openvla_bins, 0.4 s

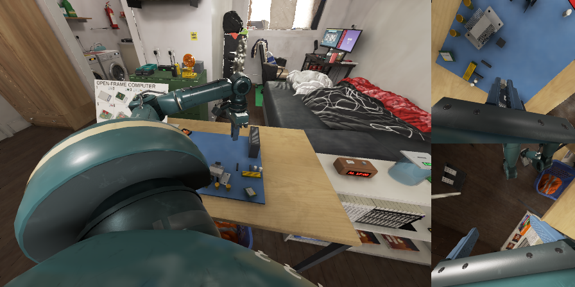R 397 249 16, 0 76 65, -54 -55 64, 110. L 77 -30 594, 0 77 64, -24 -62 74, 13. Base. Head 57 40. Camera 497, 0 -77 -64

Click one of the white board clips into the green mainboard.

128 128 128 128 128 128 255 128 128 128 128 128 128 0 124 132 152 128 128
